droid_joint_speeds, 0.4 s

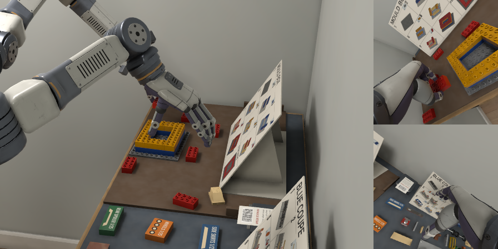R joints 106 26 -86 90 -109 85 -116, 622 -65 1223, 0 0 -100, 100 0 0, 96, tips 15 -12 123, 21 106 124, 4 106 125, -13 107 122, -28 104 102. L joints -7 114 -40 98 94 -6 5, 426 628 970, 1 22 -98, -100 2 0, 16, tips 16 -24 124, 15 -66 125, 7 -45 63, -10 -43 56, -22 -42 51. Torso joints 764. Base. Camera 788 -1029 1742, -14 88 -45, 99 17 2

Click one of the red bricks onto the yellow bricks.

[0.00, 0.00, 0.00, 0.00, 0.00, -0.01, 0.00, 0.00, 0.000, 0.000, 0.000, 0.000, 0.000, 0.000, 0.000, 0.000, 0.000, 0.000, 0.000, 0.000, 0.000, 0.000, 0.000, 0.80, -0.19, -0.37, 0.43, -1.37, -0.52, 1.11, 0.99, 0.000, 0.000, 0.000, 0.000, 0.000, 0.000, 0.000, 0.000, 0.000, 0.000, 0.000, 0.000, 0.000, 0.000, 0.000, 0.002, 0.000, 0.000, 0.000]
